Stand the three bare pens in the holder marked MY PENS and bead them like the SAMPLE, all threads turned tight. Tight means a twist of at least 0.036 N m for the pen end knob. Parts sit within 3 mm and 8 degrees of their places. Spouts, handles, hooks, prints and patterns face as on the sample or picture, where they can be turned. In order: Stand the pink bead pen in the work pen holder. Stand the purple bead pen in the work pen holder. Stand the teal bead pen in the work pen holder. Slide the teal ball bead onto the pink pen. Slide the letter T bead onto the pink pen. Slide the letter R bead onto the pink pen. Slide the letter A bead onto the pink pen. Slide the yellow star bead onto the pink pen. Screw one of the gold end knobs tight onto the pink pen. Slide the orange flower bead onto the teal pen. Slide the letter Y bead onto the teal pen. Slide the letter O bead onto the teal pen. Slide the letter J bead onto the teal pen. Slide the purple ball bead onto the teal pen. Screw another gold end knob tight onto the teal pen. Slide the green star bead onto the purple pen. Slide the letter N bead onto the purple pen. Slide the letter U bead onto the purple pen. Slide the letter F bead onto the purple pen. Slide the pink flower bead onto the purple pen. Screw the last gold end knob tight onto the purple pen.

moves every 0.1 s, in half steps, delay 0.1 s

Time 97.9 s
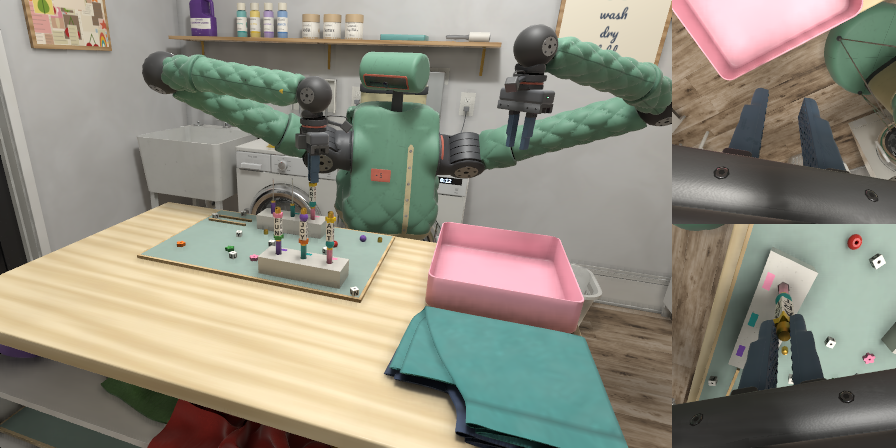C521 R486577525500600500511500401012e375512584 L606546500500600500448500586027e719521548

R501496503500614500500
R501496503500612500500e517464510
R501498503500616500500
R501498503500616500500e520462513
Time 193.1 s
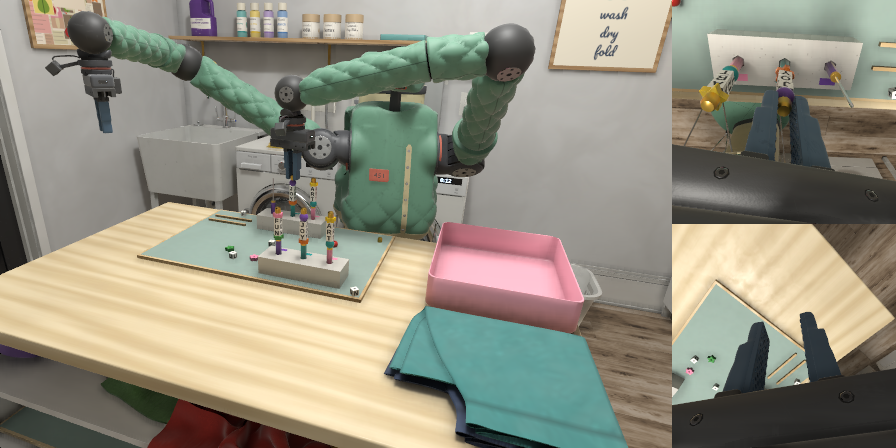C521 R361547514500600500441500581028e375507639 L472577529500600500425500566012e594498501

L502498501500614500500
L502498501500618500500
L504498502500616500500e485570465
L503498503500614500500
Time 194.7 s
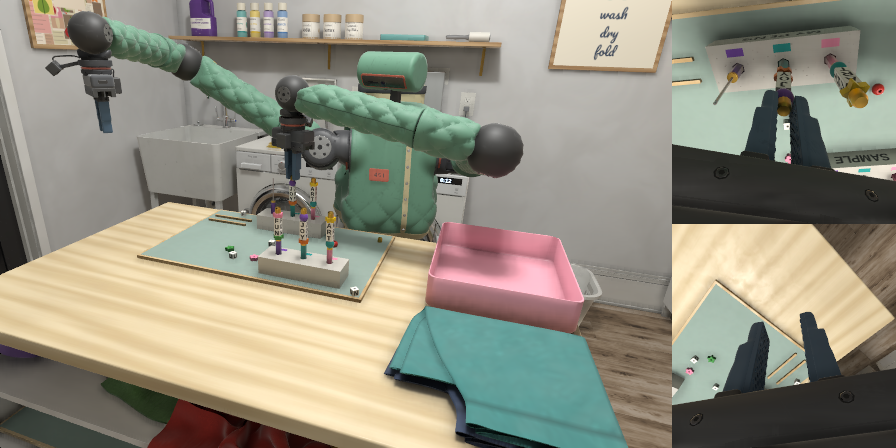C521 R361547514500600500441500581028e375506639 L472577529500600500565500424012e587546482

L501498503498618499500
L501498503500590500500
L504498502500546500500
hold
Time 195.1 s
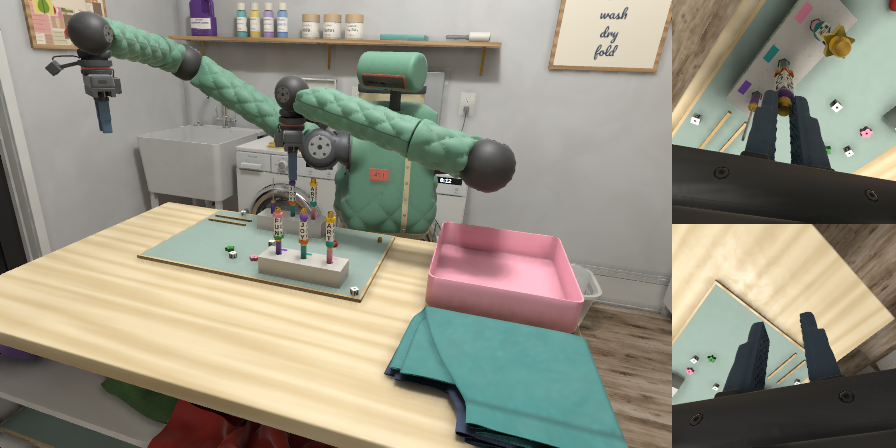C521 R361547514500600500441500581028e375506639 L472577529500600500509500400012e585552481

hold
hold
L501498503500500500510
L501498503500500500509
hold
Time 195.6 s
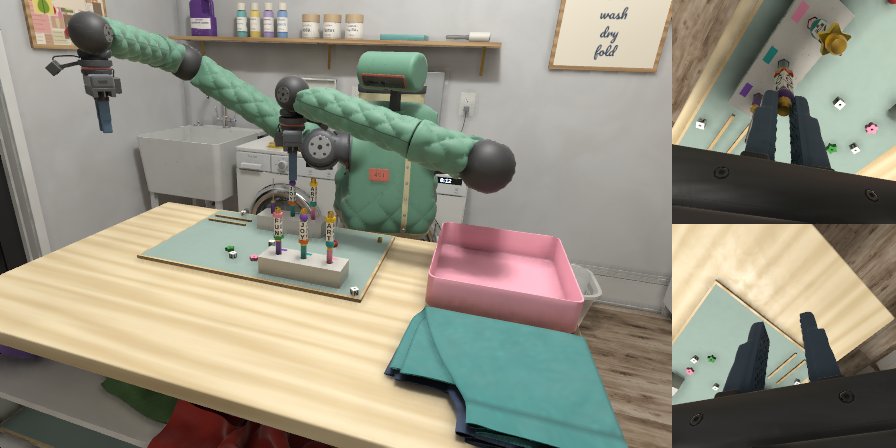C521 R361547514500600500441500581028e375506639 L472577529500600500509500400013e585552481

hold
L504496502500476500500
L504496502500434500500
L504496502500402500500e506466505
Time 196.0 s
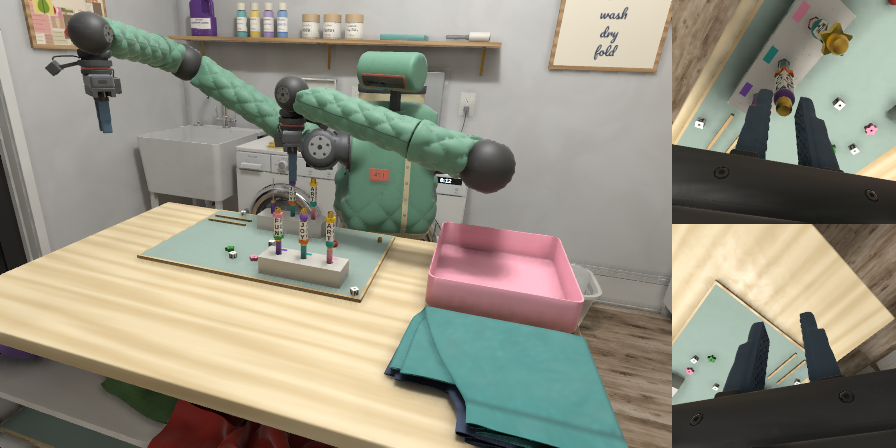C521 R361547514500600500441500581028e375506639 L472577529500600500519500402021e585551482

L501496503499388502500
L501496503499386502500
L501496503500386500500
L502496501500386500500
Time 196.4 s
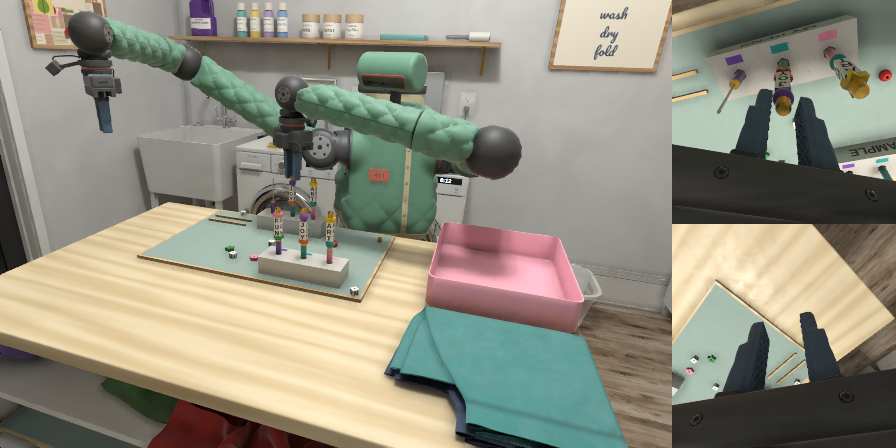C521 R361547514500600500441500581028e375507639 L472577529500600500583500444021e588542483

L504498502500386500500
L504498502499386502500e508454512
L504496502499388502500
L503494503500386500500
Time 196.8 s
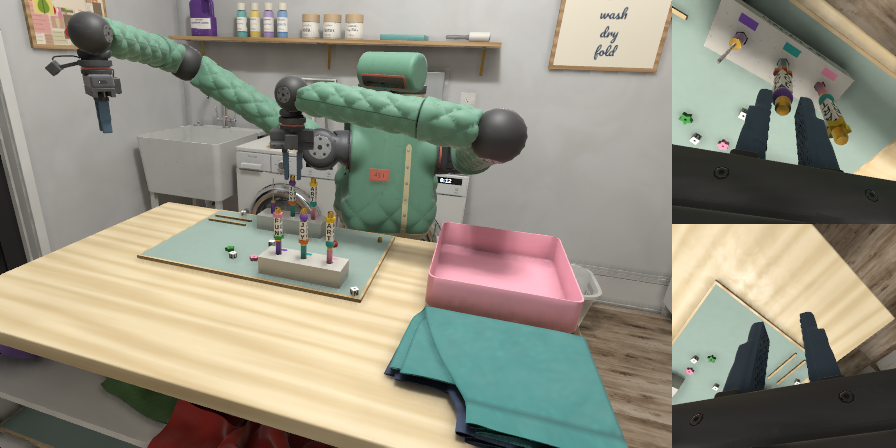C521 R361547514500600500441500581028e375507639 L472577529500600500598500521021e590531486

L501498503500388500500
L501498503500386500500e501452518
L502496501499386502500
L504496502499388502500
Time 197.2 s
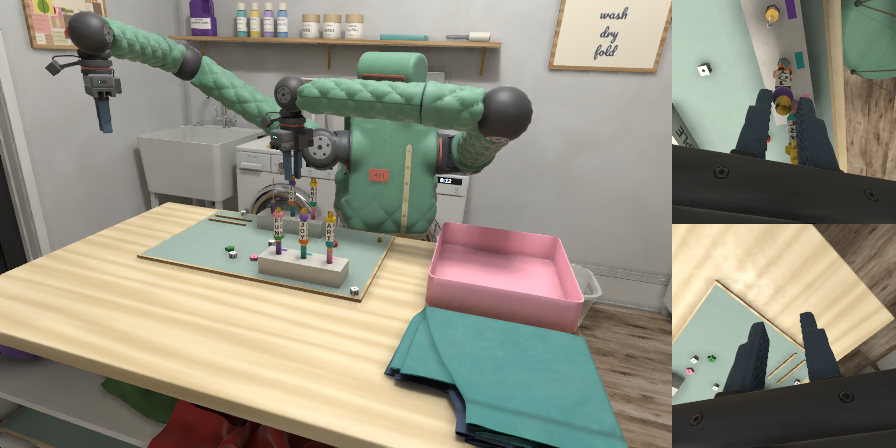C521 R361547514500600500441500581028e375507639 L472577529501600500553500585021e592521489

L504498502500388500500e499446526
L501496503500386500500
L501494503499388502500
L501496503499390502500
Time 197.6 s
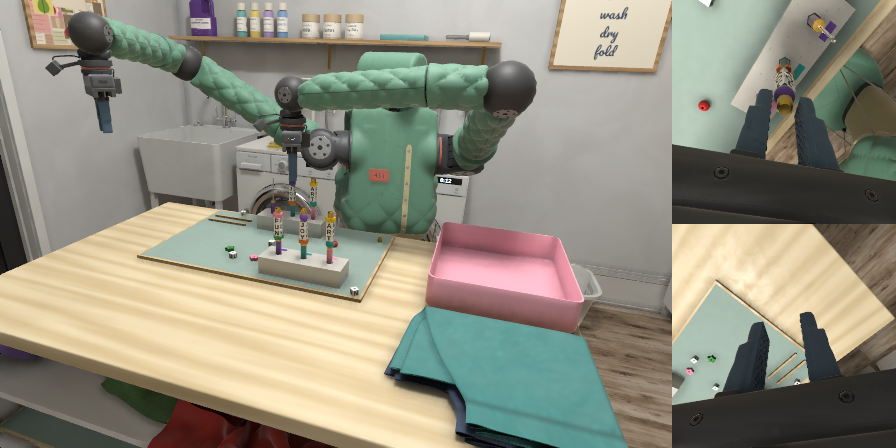C521 R361547514500600500441500581028e375507639 L472577529500600500476500597021e593508496

L504498502500388500500
L504496502500386500500e488438541
L502496501500386500500
L501496503500388500500
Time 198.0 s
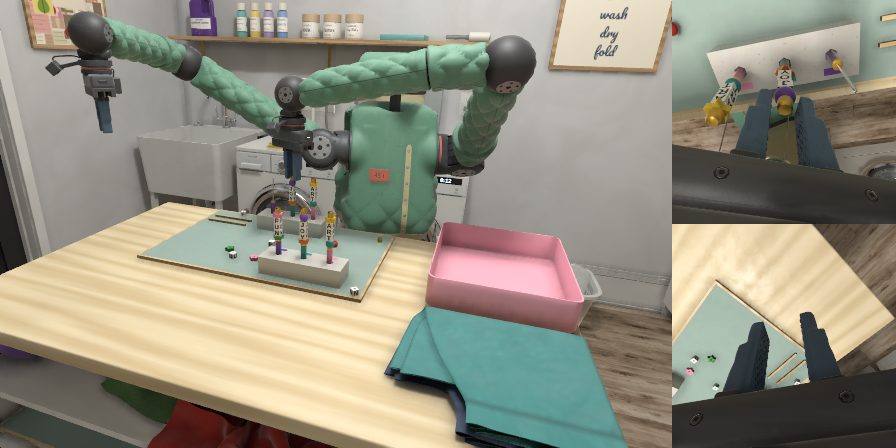C521 R361547514500600500441500581028e375506639 L472577529500600500414500551021e594494504

L501498503500388500500
L504496502500386500500e479434561
L504496502500388500500
L504496502498410499500
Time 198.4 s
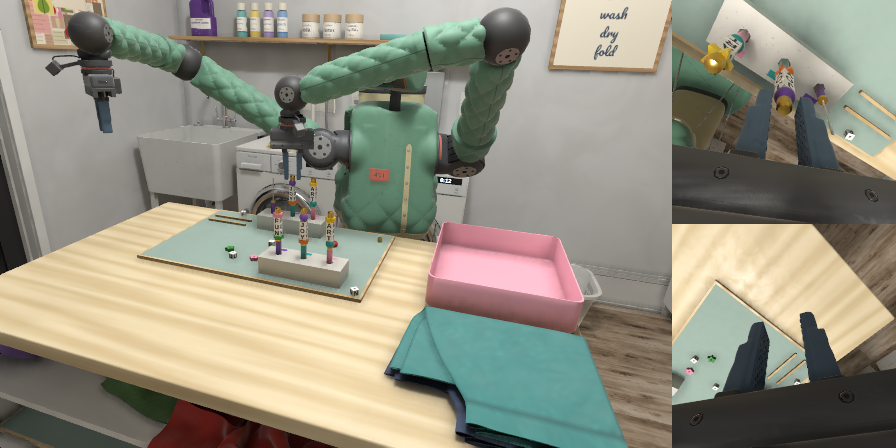C521 R361547514500600500441500581028e375507639 L472577529500600501403500474021e592480517

L502498501498454499500
L502498501
hold
hold
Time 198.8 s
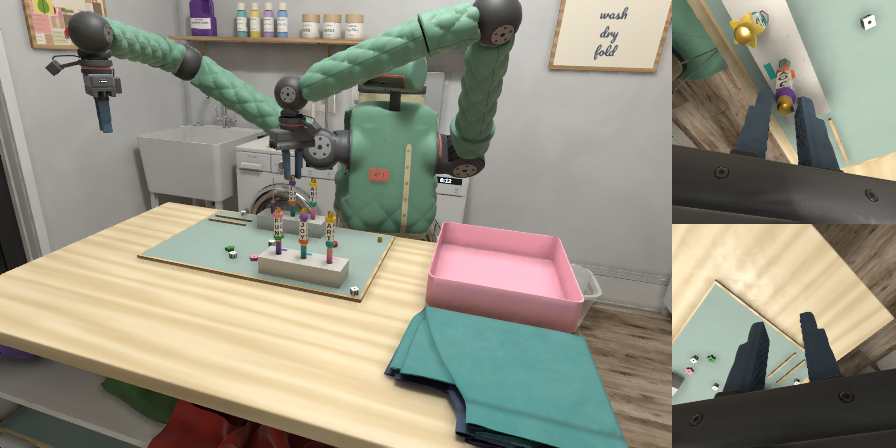C521 R361547514500600500441500581028e375506639 L472577529501600500416500446021e591476521

L503496503499500502487
hold
hold
hold
